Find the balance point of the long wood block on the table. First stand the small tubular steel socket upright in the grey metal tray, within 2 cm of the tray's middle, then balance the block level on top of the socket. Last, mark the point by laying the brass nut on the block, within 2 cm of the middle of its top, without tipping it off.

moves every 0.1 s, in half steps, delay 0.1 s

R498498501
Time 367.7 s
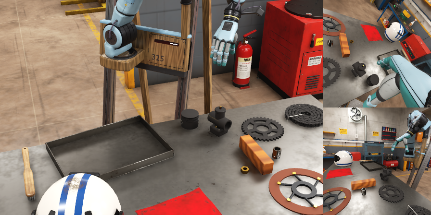C531 R565679641500600500455500411096t515488623i521606624m504606625r487607622l472604602e493590698

hold
Ri501500500r500489501l500498501
Ri502500500m501500500r500458494l502476507
Rm502500500r502436467l506446496
Rm502500500r503447447l507438468
Ri501500500r502475452l504460454
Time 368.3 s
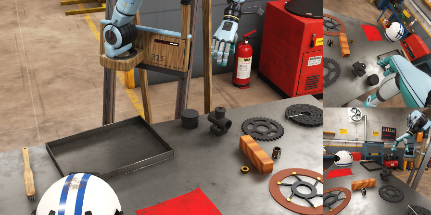C531 R565679641500600500455500411096t515488623i522605624m504606625r487580621l473591608e493590698

Rl502486464
hold
Ri500498501r500500497l501501493
R504504495500498500500t500504501i500493501m500496500
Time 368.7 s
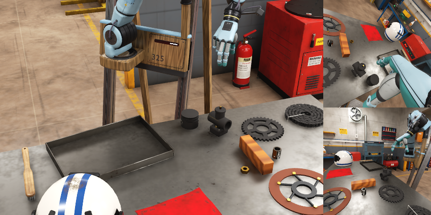C531 R565679641500600500455500411096t515488623i524605624m506606625r490540567l478538564e493590698

R511510485500494500500t500507501i500490501m500493500r500500499
R523524461500486500500t500510501i500489500m500490500
R537538436500476500500t500510501i500490500m500489500
R548548416500466500500t500511500i500490500m500489500
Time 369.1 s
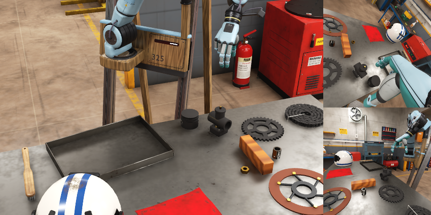C531 R566681639500600500458500409088t515494624i524595626m506600625r490540566l479539559e494591696

R552554408500460500500t500511500i500495500m500489500
R553552410499456498500t500511500i500496500m500490500
R550552412499456498500t500504500i500496500m500495500
R549548415499456498500t499500500i501500500m501500500
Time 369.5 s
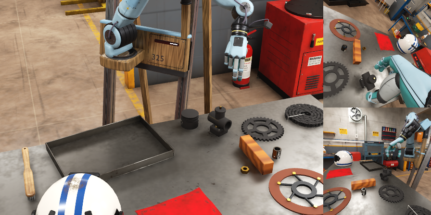C531 R575690624499600501478501403064t515507624i523586625m506586625r490540566l479539559e500597687

R547548419499456498500t500509500i500495500m500496500r500500499l500500499
R546546420499454498500t500501500i500499500m500498500r500500501l500499500
R547546422499454498500t500504500i500497500m500497500r501500500
R546546420499454498500t500498500i500500499r500500501l500500501
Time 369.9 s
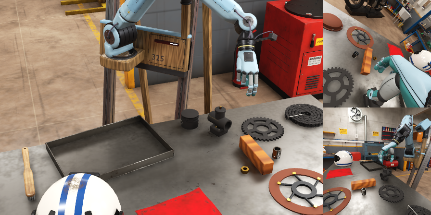C531 R583698610499600501503501400054t515514625i524582626m506582625r490540565l478539559e504604677

R546546420499454498500i500500499
R547548419499454498500i500501500
R548550416499454498500i500500501
R550554412499454498500m500501500
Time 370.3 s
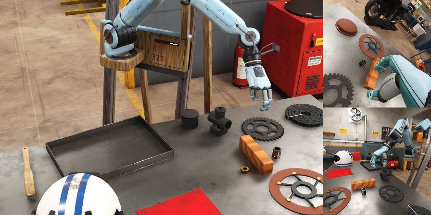C531 R591706596499600501530501404055t515512625i524582625m506582625r490540566l478539560e506613665

R552560408499456498500
R550562412499460498500
R544562421500466497500
R534554441499476496500
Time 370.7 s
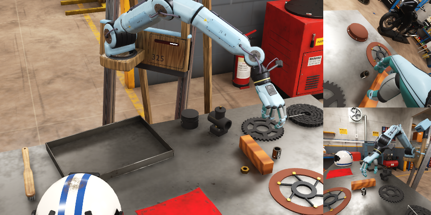C531 R600716581498600501553501415056t515512625i524582626m506583625r490540566l478539560e508630650

R520542463
R511526482
R503512493499498498500
hold
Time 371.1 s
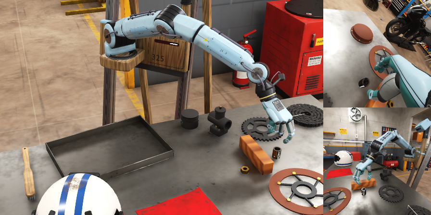C531 R605725573500600501561500421056t515512625i524582626m506583625r490540566l478539560e509644643

R498498501
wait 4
R498496504
R499494506
hold
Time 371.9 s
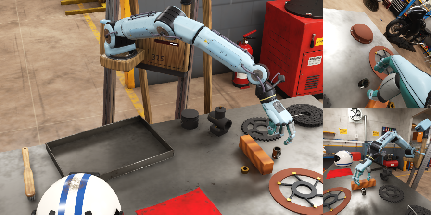C531 R605725573500600500562500421056t515512625i524582626m506583625r490540566l478539560e509644642

hold
hold
R498510501t500501500i500499500m500498500
R498524501t500505500i500496500m500495500e504516492
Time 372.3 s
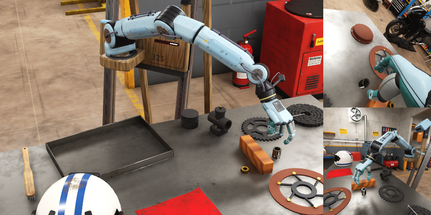C531 R605725573500600500562500421056t515512625i524582626m506583625r490540566l478539560e509644643

R498550501i500495500e506526491
R501566502i500495500m500495500e510536490
R500570503t500508499i500495499m500495499r500500499l501500499
R500564503t500500499i500499500m500499500r500500499l501500500
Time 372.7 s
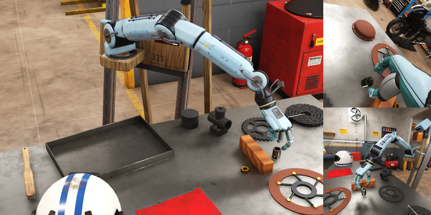C531 R605732573500600500562500421047t515516625i524577626m506578625r490540566l478539560e510647641

R498546501t500500499r500501500
R500534503t500497500r500500501
R500516503
R500506503
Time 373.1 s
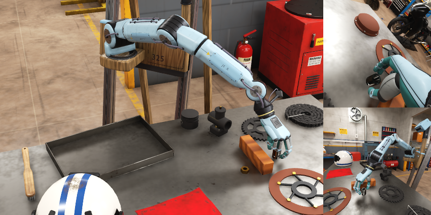C531 R605742573500600500562500421044t515517624i524576626m506577625r490540566l479539560e512652641

hold
Rr500500499
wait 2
Rt500504501i500495500m500496500
Rt500505501i500494500m500495500
Rt500505500i500494500m500495500
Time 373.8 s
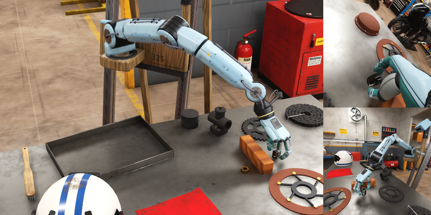C531 R605743573500600500562500421044t515517624i524576626m506576625r490540566l479539560e512653641

Rt500506500i500493500m500495500
Rt500506500i500493500m500495500
Ri500493500m500495500
Rt500505500i500493500m500495500
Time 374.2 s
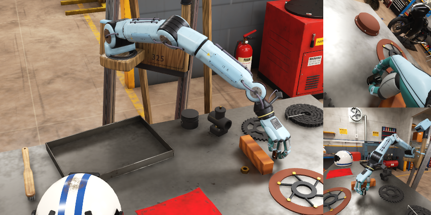C531 R605743573500600500562500421029t515524625i524567626m506569625r490540566l479539560e512653641

Rt500500499i500498499m500495500
Rm500495500
Rm500494500
Rt501513498i499492499m500497499r500500499l500500499
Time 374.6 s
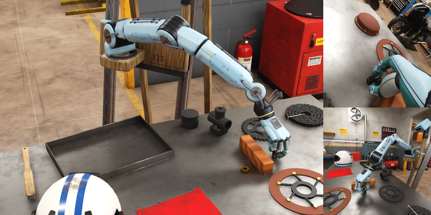C531 R605743573500600500562500421026t515524625i524564626m506564626r490540566l479539560e512653641

Rt502521495i498489498m500495497r500500497l500500497
R498488501
R498474501t502521494i498488496m499493496r500500497l501500497
R491444501r500500497l501501497
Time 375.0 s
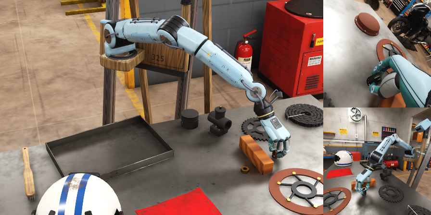C531 R605743573500600500562500421023t515526624i524563626m507563625r490540564l479539558e512653641

R481410504500502500500
R455394506500504500500r500500497l500500498
R421400508500506500500m500494498r500500497l500500498
R390422508500506500500t503522493i498486495m500493497l500500498e416392514
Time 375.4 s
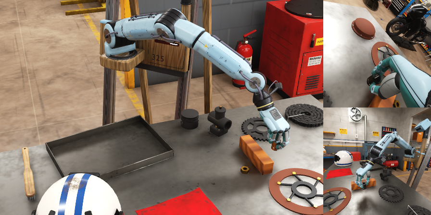C531 R603731573500600500561500421022t514526624i524563626m506562624r490540561l479540555e508644642

R371446510500506500500t503525493i497485495m500492497r500501498l500501498e410396516
R359468511500508500500t504527491i497483494m500490496r500501498l500501498e411406520
R355482511501508502500
R352492511501510502500r500501499l500501499
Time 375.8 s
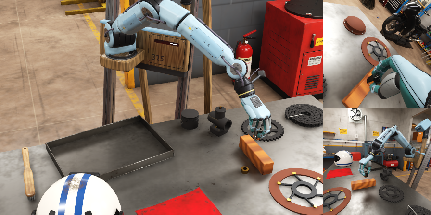C531 R583720574501600500558499418021t514527624i524564626m506562625r490540558l478541552e494626645

R355496511501510502500m500491496
R355496511500510500500
R355496511500510500500t504519495i497486496m500494498r499501499
R353496513500510500500
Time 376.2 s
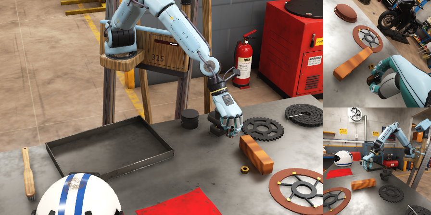C531 R558720575500600500553500415021t514527624i525563626m506562625r490541557l478542551e483614650

R355498511501510502500i497486495r499501499
R355498511501510502500t504521493i497485494m500493497r500501499
R354498510501510502500t504524492i496484494m500492497
R355498511500510500500t504527491i496483494r500501500
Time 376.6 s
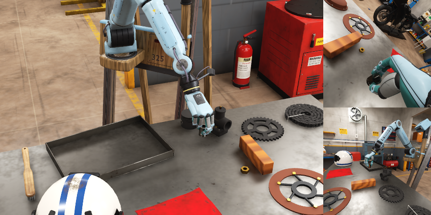C531 R537720577500600500549500413021t515527625i525563626m506562625r490542556l478542551e474605657

R355498511500510500500m500491496
R355498511500510500500
R354498510501510502500t504526491i497482493
R355500511501510502500
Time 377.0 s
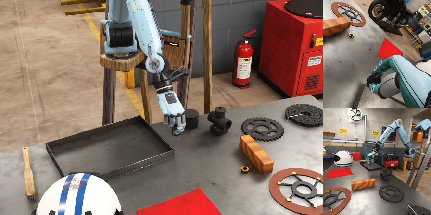C531 R509720578500600500543499410021t515527624i524564626m506562625r490543556l478542551e466600662

R355498511500510500500e425484515
R355500511500510500500e423488516
R355502511500508500500e416492514
R358508512500508500500e415500512
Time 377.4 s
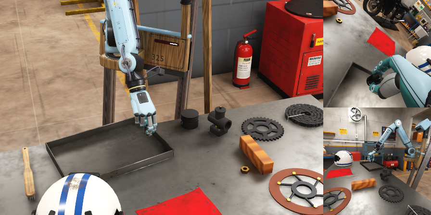C531 R485720579500600500538500407021t515527624i523564626m506562625r490543556l478542551e453597664

R358516512501508502500e419504507
R368528512500508500500
R384542510
R414548508500504500500
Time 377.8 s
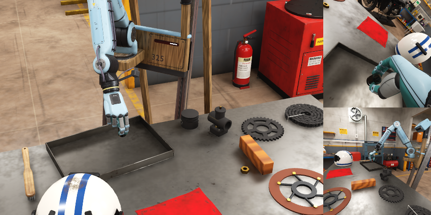C531 R464722580500600500534500406021t515527624i523564626m506562625r490543556l478542551e440597665

R449546505t503526491m499492497
R477534502
hold
hold
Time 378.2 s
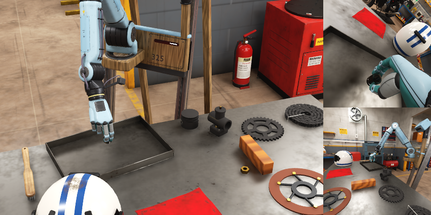C531 R450730581500600500532500405021t515527624i523564626m506562625r490543556l478542551e438601661

R501498502
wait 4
R503498500
hold
hold
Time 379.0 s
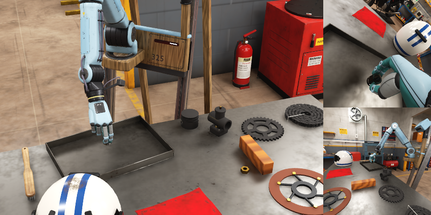C531 R449731581500600500532500405021t514527624i523564626m505562625r490543556l478542551e439601660

hold
R502510503
R505522504
R507538503
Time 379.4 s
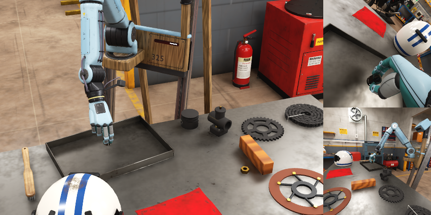C531 R450732581500600500532500405021t514527624i523564626m505562625r490543556l478542551e439601660

R507546503
R504542502t503525492i498481493
R502532503
R500520503
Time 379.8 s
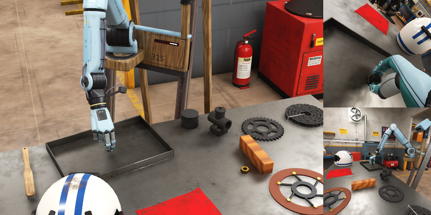C531 R450739581500600500532500405021t514527624i524564626m505562625r490543556l478542551e443605654

R500512503
R501506502
R501502502
hold
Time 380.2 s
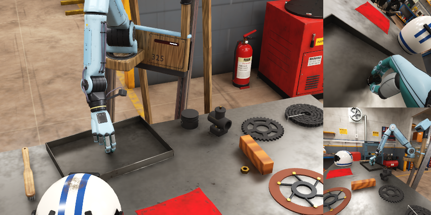C531 R450742581500600500532500405021t513527624i525563626m506562625r490543556l478542551e444607652

hold
Rt502513497i498490497m500496499
R501498502t501500500i500500501m500499500
Rt500499500i500501500m500501500
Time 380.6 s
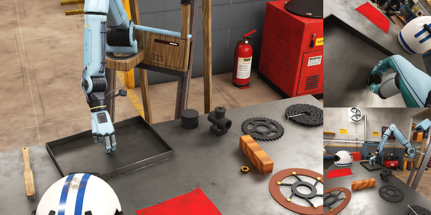C531 R450742581500600500532500405021t513527624i525563626m506562625r490543556l478542551e445607652

hold
Rt500500499i500501499m500501499
R501496502i500501500m500502500
R501482502t500496500i500505500m500506500
R503464500t501493500i499509499m500510500r500500503l500500503
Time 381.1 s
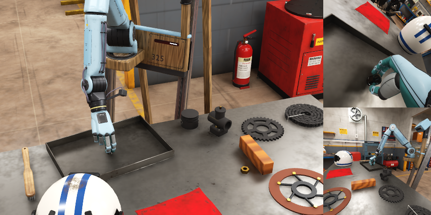C531 R450742581500600500532500405026t513524624i525566626m506564625r490543556l478542551e445607652

R513438501500498500500t501491500i499511499m500511500r500499504l500499504
R532418499500492500500t501490500i499511499m501511500r500498507l501497504
R568418495500482500500t501492500i499509500m501510500l501498505e470466551
R600434492498472501500t501495500r500500503l500500503e472482533
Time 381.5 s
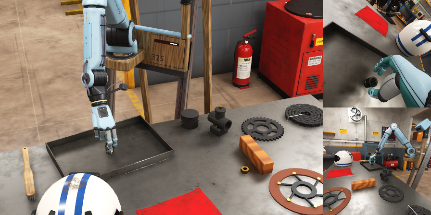C531 R453734581500600500533500406046t514516624i524577625m506576625r490542560l478540555e441602658

R625454488498464501500r500500502l500500503e494496509
R635470488498460501500r500500502e531500492
R639480491498456501500r500499503e566504482
R639486491500454503500r500500501l501500501e582506477
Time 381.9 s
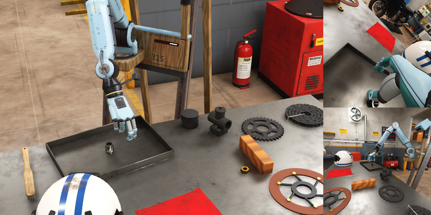C531 R471725579499600499550500413056t515511624i524582625m507582625r490541564l478539559e440600661

R635488491500454503500r500499501e582512477
R629490490498454501500e575516478
R625490491498452501500e570520477
R620490492498452501500
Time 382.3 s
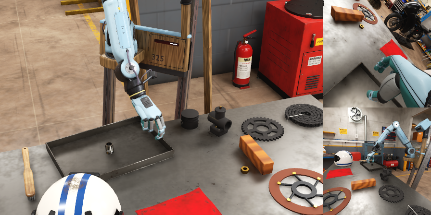C531 R494723578498600499571500429057t515511624i524582625m507583625r490540566l479539559e454602658

R619490493498452501500
R619490493498454501500
R619490493497454500500
R617490491497452500500
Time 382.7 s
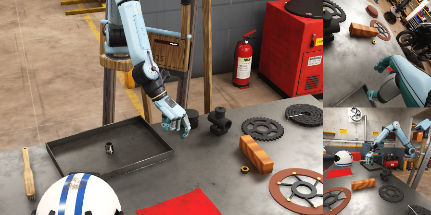C531 R514721576498600497588501452057t515511624i524582625m507583625r490540566l479539560e465606654

R620492492497452500500e554542468
R622490491497452500500e555548467
R625490491497454500500e560552467
R626490493497454500500e565558467
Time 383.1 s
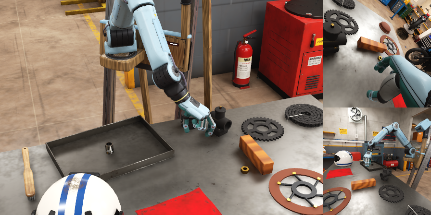C531 R534720574499600495598500478057t515511624i524582625m507583625r490540566l479539560e475612649

R630490492497454500500e571568465
R635492491499454498500e576580465
R638494489499456498500e589592470
R637498492499458498500e598604476
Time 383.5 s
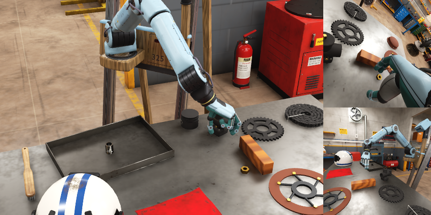C531 R556719572500600494600500505057t515511624i524582625m507583625r490540566l479539560e487623644

R627504492497464500500e598610481
R614508494497472500500e591612486
R584514496497482500500
R552516500
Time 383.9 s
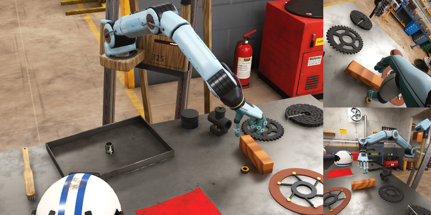C531 R578719570502600494596500527057t515511624i524582625m507583625r490540566l479539560e503641640

R523512501500496500500
hold
hold
R500498503
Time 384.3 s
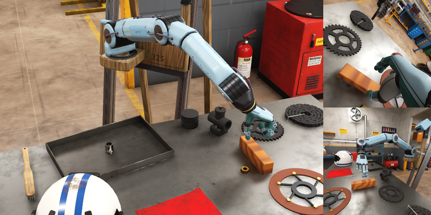C531 R585722570502600494595500531057t515511624i524582625m507583625r490540566l479539560e508650639

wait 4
R497496502
R496496501
hold
hold
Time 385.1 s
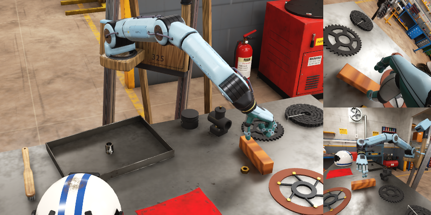C531 R585722570502600494595500531057t515511624i524582625m507583625r490540566l479539560e508650639

hold
R500510503t500501500
R501526504m500499500
R501554504
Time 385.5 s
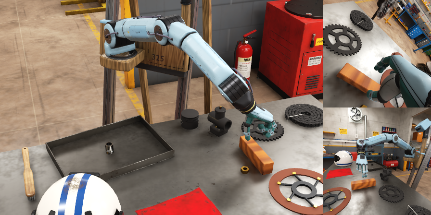C531 R585723570502600494595500531056t515511624i524582625m507583625r490540566l479539560e508650639

R502572503
R500576503
R500564503
R500548503
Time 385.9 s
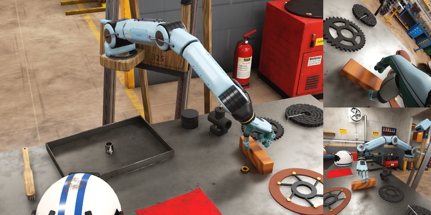C531 R585734570502600494595500531056t515511624i524582625m507582625r490540566l479539560e509655638

R500534503
R500520503
hold
hold
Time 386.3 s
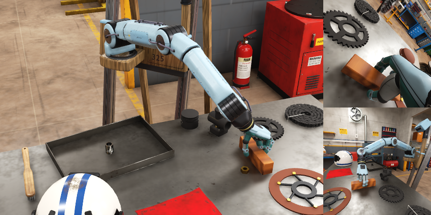C531 R585740570502600494595500531056t515511624i524582625m507582625r490540566l479539560e510658637

hold
Rt500502500i500498500m500499500
Rt500505500i500495500m500496500
hold
Rt500505500i500495500m500496500
Rt500504500i500495500m500496500
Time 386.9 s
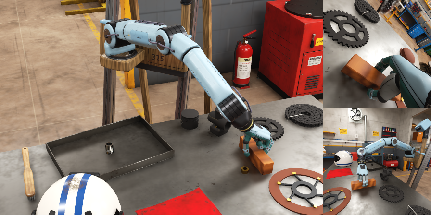C531 R585741570502600494595500531049t515515624i524578625m506579625r490540566l479539560e510659637

Rt500504500m500496500
Rt500503500i500496500m500496500
Rt500504500i500496500m500496500
Ri500496500m500496500
